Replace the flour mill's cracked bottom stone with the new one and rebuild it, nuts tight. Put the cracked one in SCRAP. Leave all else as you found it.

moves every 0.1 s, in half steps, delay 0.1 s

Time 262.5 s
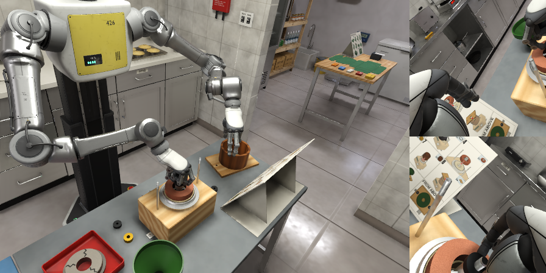C534 R490671425505600497592494461017t516528622i518573623m507548568r489547560e381628405 L535652466500600500479500598104t509510633i526387635m507387635r489457572e517611577

R497498500
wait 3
R497500500t500507499i501494499
Rt500503499i500497499
Rt500499500i500500499
R497498500i500501500
R497478500500498500500t500499500
R497456500500496500500t500499500i500501500
R497440500500494500500t500498500i500502500
R497440500501492501500t499494500i499506500m500500502r500499502
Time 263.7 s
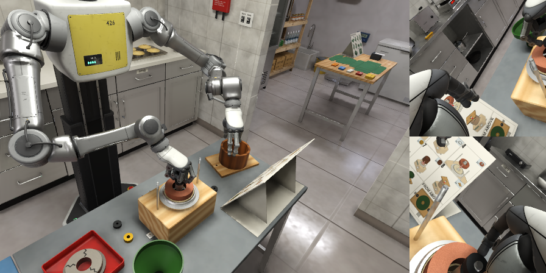C534 R490667425505600497592494462020t516525622i517575623m507548568r489547560e381627404 L535652466500600500479500598104t509510633i526387635m507387635r489457572e517611577

R497450500500482503500t499495500m500499506r500498505
R497464500501468504500m500500506r500497507
R499482499501450504500i500502500m500500507r500498507e497442453
R499494499503436506500m500500506r500499505
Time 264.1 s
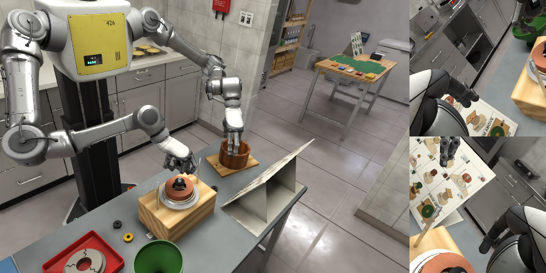C534 R490657425504600498597496475028t515520622i517581623m507548573r489544565e382620398 L535652466500600500479500598104t509510633i526387635m507387635r489457572e517611577

R497500497503442506500m500499505r500500503
R499500499503460503500r500500502
R497498500503478500500
hold
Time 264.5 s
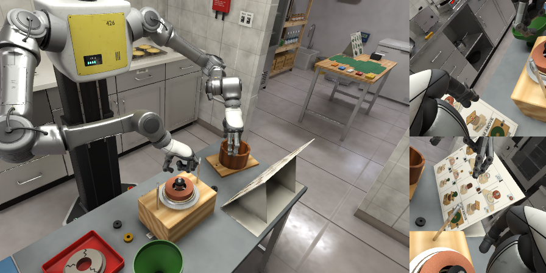C534 R490657425500600499599500513028t515520622i517582623m507547580r489543571e382608390 L535652466500600500479500598104t509510633i526387635m507387635r489457572e517611578

hold
R497500500
hold
hold
R496500501
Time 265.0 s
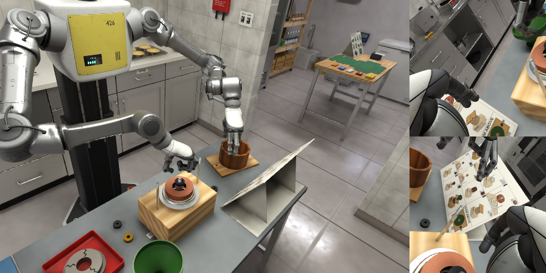C534 R490656425501600500599499517028t515520622i517582623m507547580r489543571e382607390 L535652466500600500479500598104t509510633i526387635m507387635r489457572e517611578

hold
R496500501
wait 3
Rt500499501i500501502m500500501
Rt498494506i501508508m499501512
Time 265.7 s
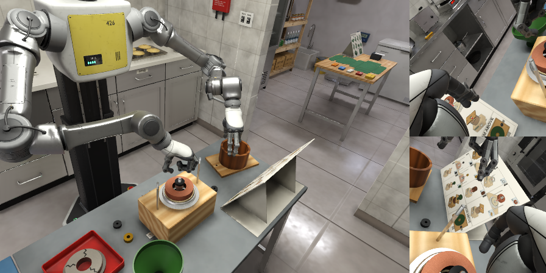C534 R490657425501600500599499517028t515520622i517582623m507547580r489543571e382607390 L535652466500600500479500598104t509510633i526387635m507387635r489457572e517611578

Rt496484512i503519512m498515537
Rt495475510i505525509m499539550
Rt496478504i506519503m501561538
Ri506508500m502544518
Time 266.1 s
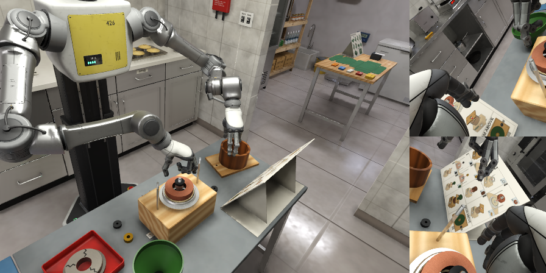C534 R490657425501600500599499517075t510499634i520607636m505572628r489543571e382607390 L535652466500600500479500598104t509510633i526387635m507387635r489457572e517611578

Rt499494499i504503499m501528502
hold
Rm500506499
R490496498t501506501i501500500m500495500
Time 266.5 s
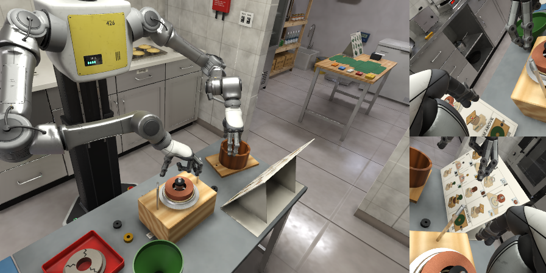C534 R490657425501600500599499517104t509490633i525608636m507612635r489543571e382607390 L535652466500600500479500598104t509510633i526387635m507387635r489457572e517611578

R476490492500498500500t502510501i500498499m500490500
R455484487500494500500t502512500i500495499m500488500
R434480488500492500500t502510500i500493499m500489500
R415482489500490500500t502509500i500492499m500489500
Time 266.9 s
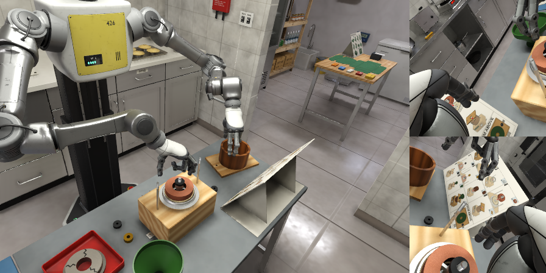C534 R484655423501600500598499519084t511502634i525603636m507601635r489543571e377606388 L535652466500600500479500598104t509510633i526387635m507387635r489457572e517611578

R404484489500486500500t502510500i500491500m500489500
R400492484501484501500t502511500i500490500m500489500
R405500474501482501500t502511500i500490500m500489500
R416514463501480501500t502510500i500489500m500489500
